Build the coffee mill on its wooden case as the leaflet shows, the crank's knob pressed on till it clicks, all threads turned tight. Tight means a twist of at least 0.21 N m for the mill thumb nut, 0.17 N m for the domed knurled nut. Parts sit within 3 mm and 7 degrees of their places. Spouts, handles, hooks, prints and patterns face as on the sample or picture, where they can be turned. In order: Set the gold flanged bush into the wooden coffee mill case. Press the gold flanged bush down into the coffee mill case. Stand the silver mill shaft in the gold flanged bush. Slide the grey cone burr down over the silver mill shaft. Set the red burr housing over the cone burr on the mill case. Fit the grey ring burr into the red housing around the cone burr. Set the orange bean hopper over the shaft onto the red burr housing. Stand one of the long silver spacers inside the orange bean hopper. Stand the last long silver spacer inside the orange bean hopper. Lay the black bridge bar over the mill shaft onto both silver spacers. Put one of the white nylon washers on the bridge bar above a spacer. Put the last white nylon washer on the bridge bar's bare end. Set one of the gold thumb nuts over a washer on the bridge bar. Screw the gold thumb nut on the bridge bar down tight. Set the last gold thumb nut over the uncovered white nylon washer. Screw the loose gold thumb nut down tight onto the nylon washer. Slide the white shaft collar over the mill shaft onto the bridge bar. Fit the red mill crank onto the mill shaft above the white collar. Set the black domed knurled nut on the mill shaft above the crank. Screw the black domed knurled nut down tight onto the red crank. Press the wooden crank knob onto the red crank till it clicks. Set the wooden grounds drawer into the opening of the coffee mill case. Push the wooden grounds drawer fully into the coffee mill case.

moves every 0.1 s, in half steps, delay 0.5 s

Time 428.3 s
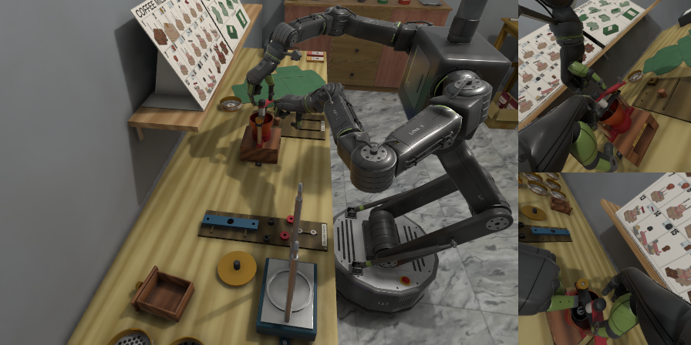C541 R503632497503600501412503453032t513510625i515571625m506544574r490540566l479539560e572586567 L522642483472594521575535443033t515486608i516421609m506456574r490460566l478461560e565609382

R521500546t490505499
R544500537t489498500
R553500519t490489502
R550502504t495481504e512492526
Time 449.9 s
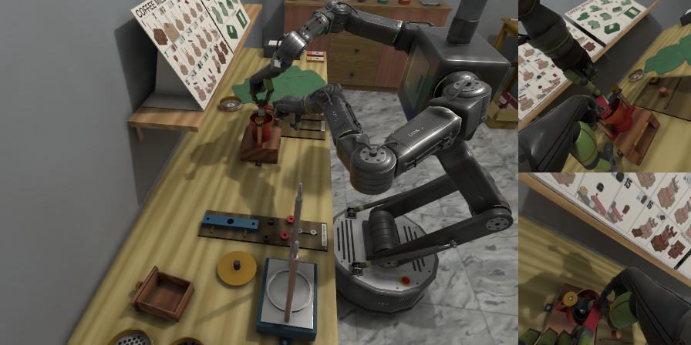C541 R503632498503600499408503539006t509533623i516563624m507545562r490543556l478542551e569578554 L521642482473594521575535444033t515486608i516421609m506456574r490460566l478461560e565610382

Li500500501
Rt513529488i504475490
Rt502505499i500495499
Rt500499500i501502500
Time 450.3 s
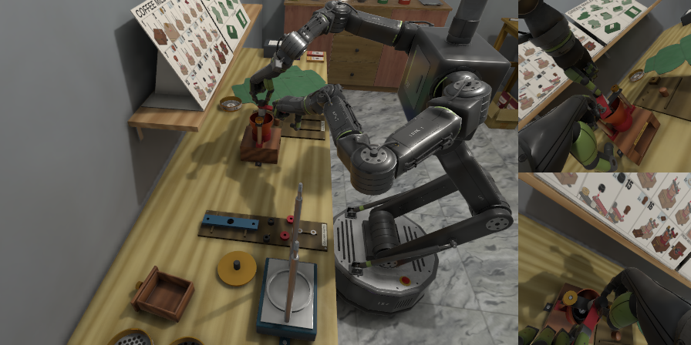C541 R503633498502600499407502536006t511532624i516563624m507545562r490543556l478542551e569579555 L521642482473594521575535444033t515486608i516421609m506456574r490460566l478461560e565610382

Rt500497500i501504500
Rt502491499i500507500m500500502r500499501l500499501
Rt504491500i500508501m500499506r500500503
Rt504495500i499504500m500498507r500499504l500499504
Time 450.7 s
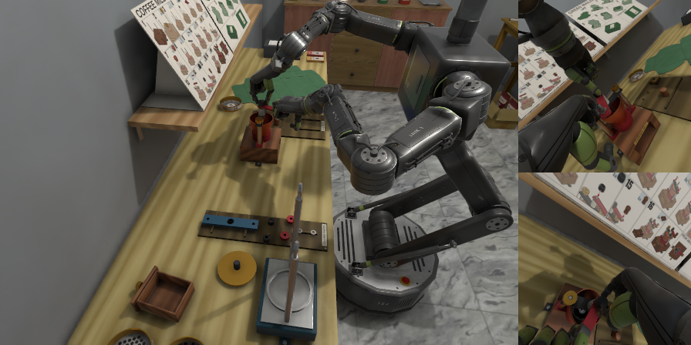C541 R503633498502600499407503536007t511532624i515563625m507545562r490543556l478542551e569579555 L521642482473594521575535444033t515486608i515421609m506456574r490460566l478461560e565610382

Rt503500500i499499500m500499507r500498507l501499503
R502492501t501502500m500500506l501499506 L500490500
R504476501r500499504 L500474496
R504462501r500500502l501500504 L496458482
